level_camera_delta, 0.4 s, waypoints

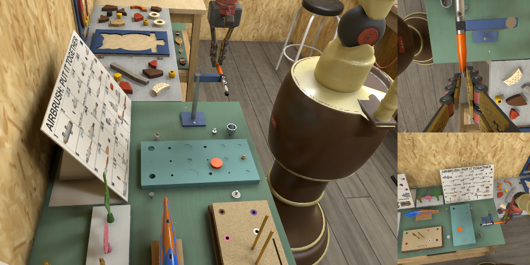R 112 529 921, 0 100 0, -99 0 -12, 10. Base. Camera 713, 7 68 73, 100 -10 0

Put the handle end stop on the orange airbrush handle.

R501500498500499500515 B500500500
